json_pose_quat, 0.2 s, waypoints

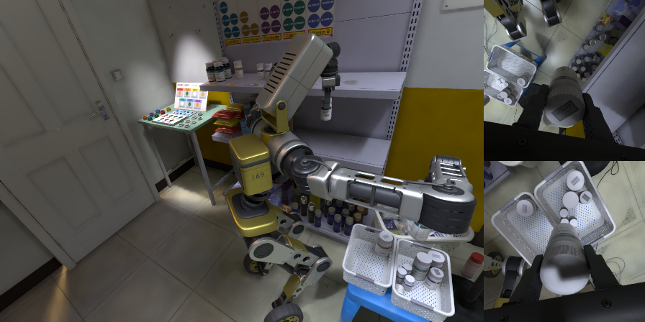R 434 -323 780, 1 0 -100, 34 -94 1, 51. L 343 134 1072, 0 0 -100, 52 85 0, 43. Base. Camera -233 -701 1448, 16 83 -53, 95 -28 -15
{"right": {"position": [0.434, -0.323, 0.780], "rotation": [0.002, 0.985, 0.175, 0.003], "gripper": 0.051}, "left": {"position": [0.343, 0.134, 1.072], "rotation": [0.000, 0.272, 0.962, -0.002], "gripper": 0.043}, "base": [0.000, 0.000, 0.000]}

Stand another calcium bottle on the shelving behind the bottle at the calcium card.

{"right": {"position": [0.402, -0.259, 0.885], "rotation": [0.001, 0.985, 0.175, 0.000], "gripper": 0.041}, "left": {"gripper": 0.032}, "base": [0.000, 0.000, 0.001]}
